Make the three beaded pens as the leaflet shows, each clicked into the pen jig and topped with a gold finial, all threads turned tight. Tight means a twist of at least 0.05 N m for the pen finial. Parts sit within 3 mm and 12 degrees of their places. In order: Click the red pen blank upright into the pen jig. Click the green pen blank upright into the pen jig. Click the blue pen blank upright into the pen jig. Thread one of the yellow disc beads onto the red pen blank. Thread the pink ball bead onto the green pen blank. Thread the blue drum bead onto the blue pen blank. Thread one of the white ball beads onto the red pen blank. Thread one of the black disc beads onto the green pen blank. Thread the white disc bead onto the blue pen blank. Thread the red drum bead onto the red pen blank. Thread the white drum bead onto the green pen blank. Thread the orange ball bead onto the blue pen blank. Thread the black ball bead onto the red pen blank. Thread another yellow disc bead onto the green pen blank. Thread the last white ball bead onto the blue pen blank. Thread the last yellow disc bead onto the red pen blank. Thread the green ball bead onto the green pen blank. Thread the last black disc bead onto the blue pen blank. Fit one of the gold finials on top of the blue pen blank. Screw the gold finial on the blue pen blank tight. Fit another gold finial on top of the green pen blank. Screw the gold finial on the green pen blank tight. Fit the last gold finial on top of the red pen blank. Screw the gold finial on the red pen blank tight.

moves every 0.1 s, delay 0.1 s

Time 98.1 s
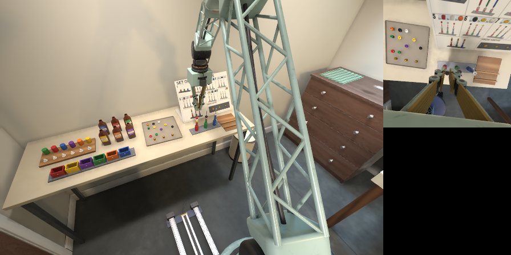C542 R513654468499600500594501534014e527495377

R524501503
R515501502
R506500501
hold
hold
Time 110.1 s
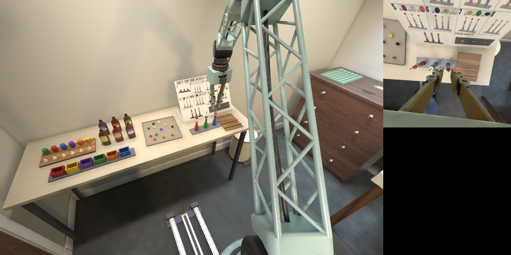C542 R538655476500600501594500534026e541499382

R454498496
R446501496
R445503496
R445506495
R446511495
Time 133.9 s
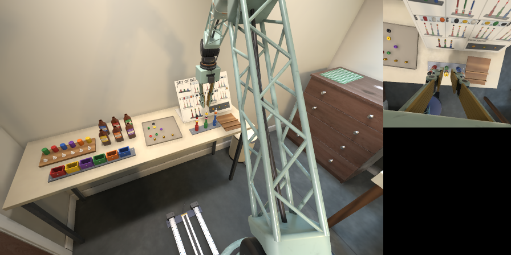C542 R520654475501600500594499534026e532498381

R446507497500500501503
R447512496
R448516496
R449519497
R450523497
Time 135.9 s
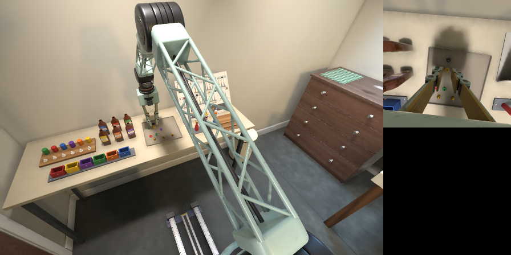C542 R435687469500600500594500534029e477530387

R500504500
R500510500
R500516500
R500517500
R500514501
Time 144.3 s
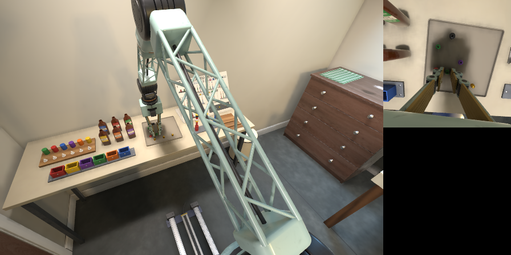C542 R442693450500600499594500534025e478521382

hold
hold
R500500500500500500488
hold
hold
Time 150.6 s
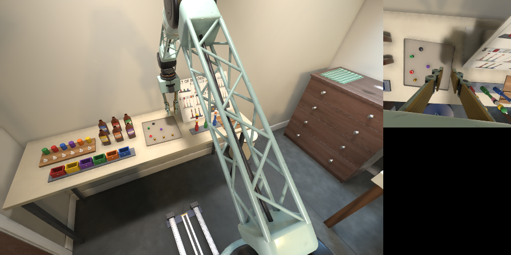C542 R465670475502600499594499533029e498515386

R452524505
R452523505
R454522505
R460520504
R468517503
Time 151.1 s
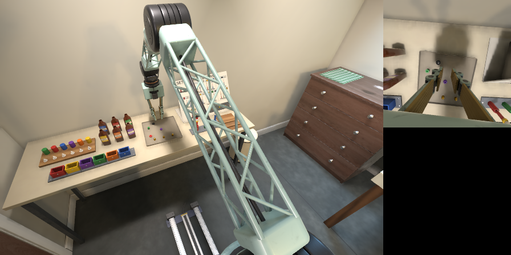C542 R440683478502600499594499534029e482531390

R478511502
R486506502
R495503501
R499501501
hold
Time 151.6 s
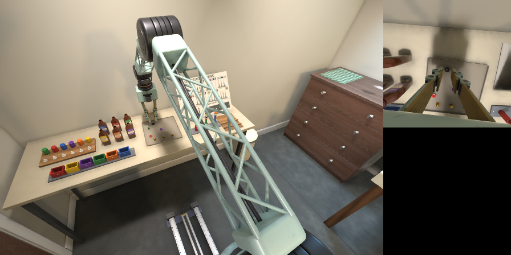C542 R432687478501600500594499534029e476538390

hold
R500505500
R500510500
R500516501
R500517501
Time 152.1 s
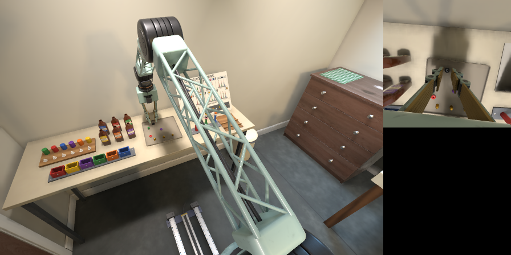C542 R432690478501600500594500534029e476539391

R500514500
R500509500
R500504500
hold
hold
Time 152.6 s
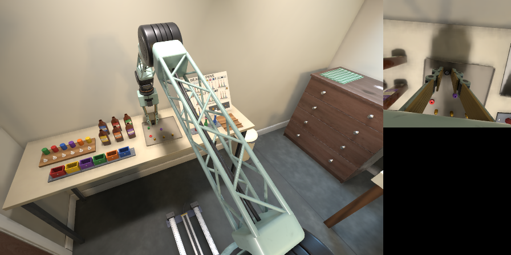C542 R432695479500600500594500534029e475543392

R500500500500500501486
hold
R500500500500500500500
hold
hold
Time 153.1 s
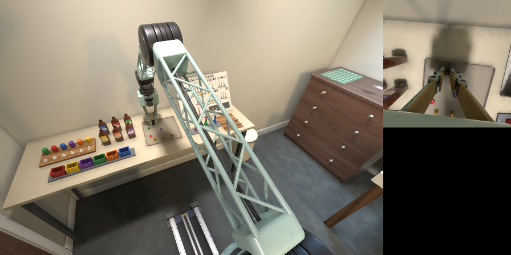C542 R432695479500600500594500534019e476543392

hold
R500500500500500500496
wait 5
R500494500
R501487500
R506478500
R515473499
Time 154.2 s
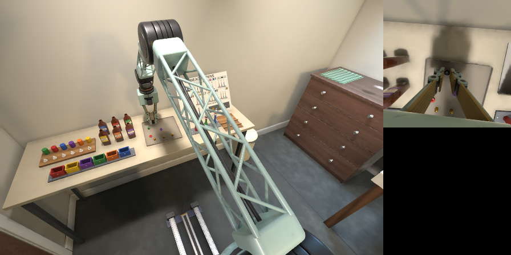C542 R432691479500600500594500534019e476541392

R529473499
R540478499
R547482499
R549481499
R550480499
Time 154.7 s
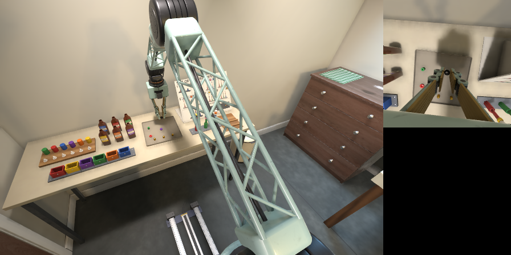C542 R451679478499600501594501534019e487526389

R550481500
R550481500
R550481499
R550481499
R550481499
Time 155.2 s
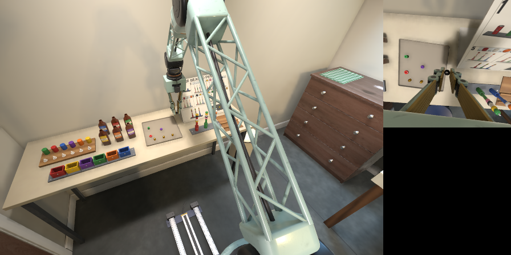C542 R477669478499600501594501534019e504513387

R550481499
R550481499
R550482499
R550483499
R551485499
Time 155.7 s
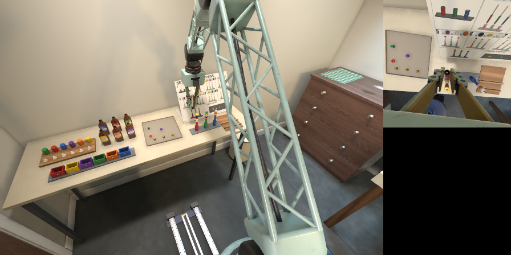C542 R502660477499600501594501534019e520504384

R552489499
R552493500
R550496499
R544500499
R535500499
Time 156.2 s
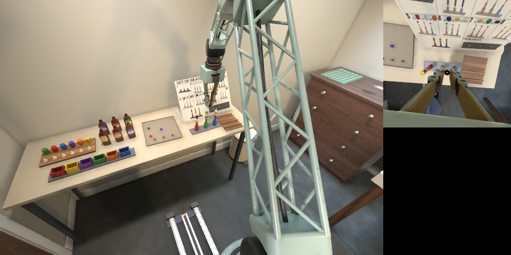C542 R529654476499600500594501534019e536499382

R524500500
R515500500
hold
R501501500
hold
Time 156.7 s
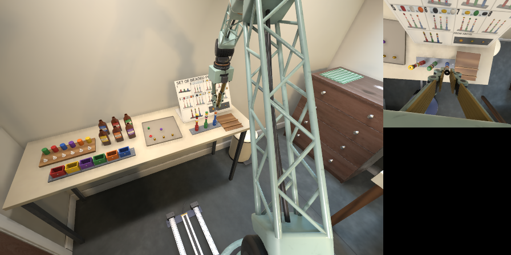C542 R541654476500600500594500534019e543498382

R500500500
R500500500
R500504500
R500508500
R500511500
R500512500
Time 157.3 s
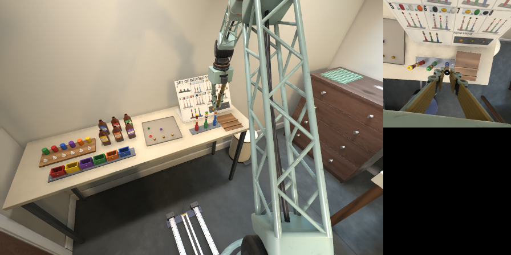C542 R541656476500600500594500534019e542499383

R500511500
R500509500500500500510
R499505500500500500509
hold
R500500500
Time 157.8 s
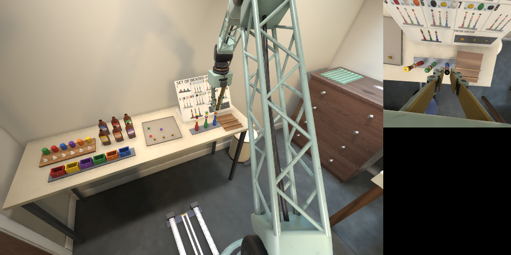C542 R541661476500600500594500534028e542502385

hold
hold
hold
R500494500
R499488499
R494482498
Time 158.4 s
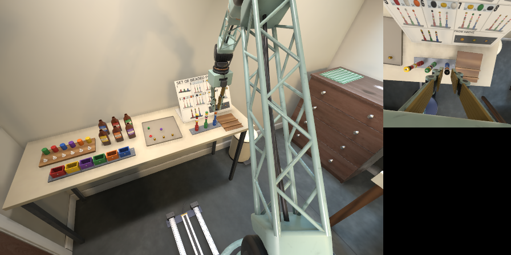C542 R541660476500600500594500534028e542502384

R487481495
R474487490
R464496486
R455501484
R452501482
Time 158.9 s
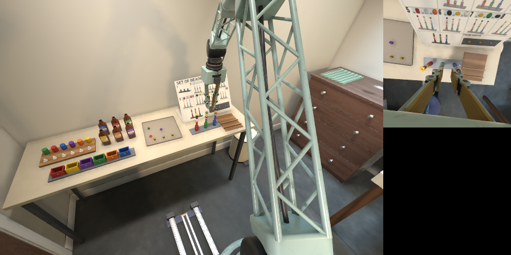C542 R529654471500600500594500533028e537496379

R450501482
R451502482
R451504482
R452509482500500501494
R455518484
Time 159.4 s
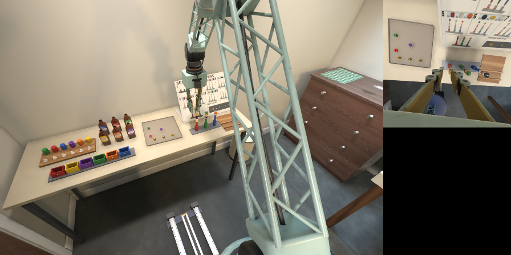C542 R502655462501600500594499533028e521493375

R459526484
R463534486
R465538487
R467539488
R469537488
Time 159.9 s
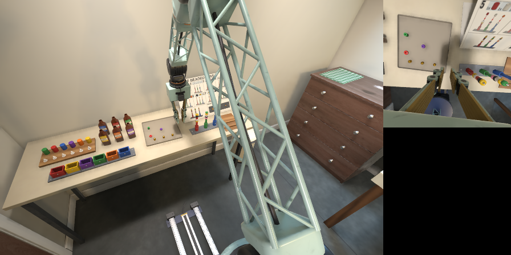C542 R481672454501600500594499533022e506499377

R473531490
R479526492
R485517494
R491511496
hold
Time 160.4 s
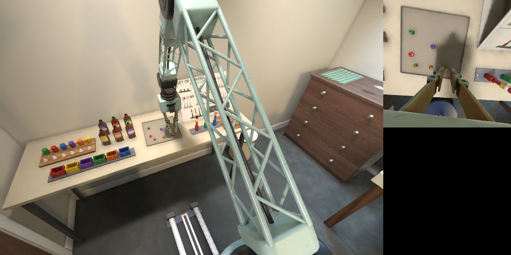C542 R469686449501600500594499534022e496508381

R499501500
hold
hold
R500504500
R500509500
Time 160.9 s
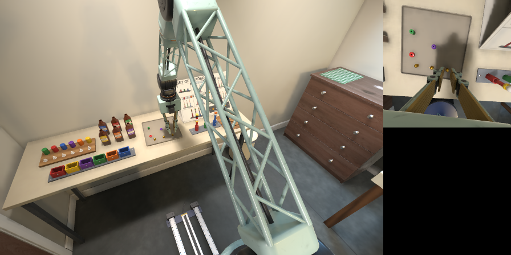C542 R468686449500600500594500533022e495509381

R500516500
R500518500
R500515500
R500509500
hold
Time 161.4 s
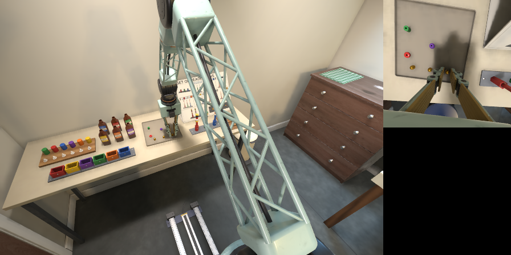C542 R469694449500600500594500533022e494514384

R500502500
hold
R500500500500500500486
hold
hold
